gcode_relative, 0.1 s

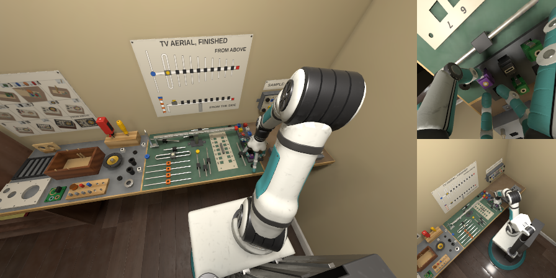R 419 -196 51, -1 0 -100, -7 -100 0, 36, tips 0 -26 146, 113 -37 129, 15 21 146, -15 21 147, -109 -36 133. Base. Camera 17 168 758, 63 -15 -77, -23 -97 0

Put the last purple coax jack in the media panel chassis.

G91 G1 X0.4 Y0.0 Z-2.9 A-0.1 B-0.4 C0.5 S31.8
M100 (thumb) 0.0 3.1 0.0
M100 (middle) -1.2 -2.0 0.0
M100 (ring) 2.0 -3.9 -1.0
M100 (little) -1.1 0.2 -1.1
